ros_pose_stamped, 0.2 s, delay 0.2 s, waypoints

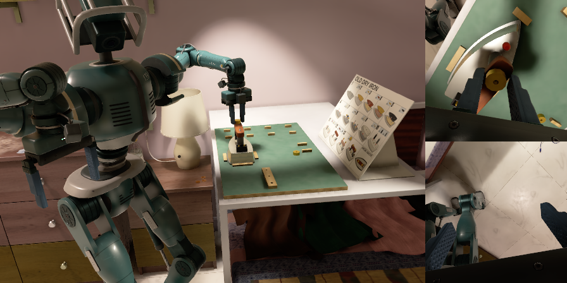R 307 -370 275, 0 0 -100, 0 -100 0, 110. L 217 433 146, 0 0 -100, 51 86 0, 31. Base. Camera 901 -714 603, -53 76 -38, 83 56 -6
right_pose: {position: {x: 0.3071, y: -0.3697, z: 0.2752}, orientation: {x: 1.000, y: 0.000, z: 0.000, w: 0.000}}
right_gripper: {position: 0.1100}
left_pose: {position: {x: 0.2169, y: 0.4331, z: 0.1459}, orientation: {x: 0.262, y: 0.965, z: 0.001, w: 0.001}}
left_gripper: {position: 0.0313}
base: {forward: 0.0000, left: 0.0000, turn_left: 0.000}

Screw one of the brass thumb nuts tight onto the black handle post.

left_pose: {position: {x: 0.2172, y: 0.4330, z: 0.1459}, orientation: {x: 0.257, y: 0.966, z: 0.001, w: 0.000}}
left_gripper: {position: 0.0153}
